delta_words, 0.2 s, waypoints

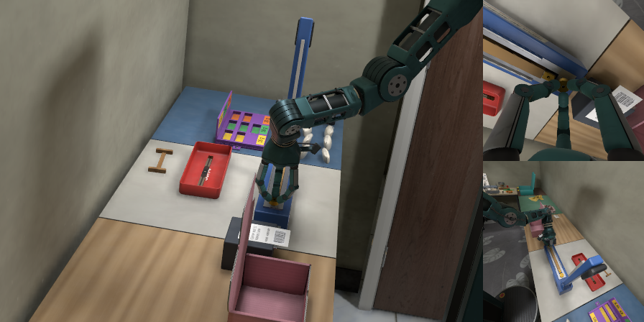R 177 831 1614, -1 100 0, -13 -1 -99, 15, tips 0 -16 152, 14 8 153, -13 8 152. Base. Camera 938, 5 42 91, 99 -11 0

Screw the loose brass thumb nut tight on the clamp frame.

R right 1 up 15 ccw 20 open 1t500500501i499500500m499501501 B500500500
